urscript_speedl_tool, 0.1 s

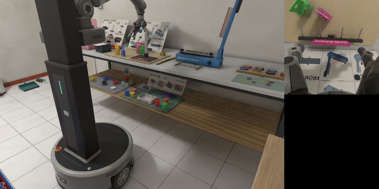R -16 301 1848, -1 100 0, -78 0 63, 148, tips 0 -87 176, 30 125 157, 0 84 178, -30 122 159. Base. Camera 1211, -1 43 90, 100 2 0

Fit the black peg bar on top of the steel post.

speedl(in_tool([0.000, 0.000, 0.000, 0.00, 0.00, 0.00]), a=5)
rq_move(8)
set_thumb([0.000, 0.000, 0.000])
set_index([0.000, 0.000, 0.000])
set_middle([0.000, 0.000, 0.000])
set_ring([0.000, 0.000, 0.000])
set_base([0.000, 0.000, 0.00])
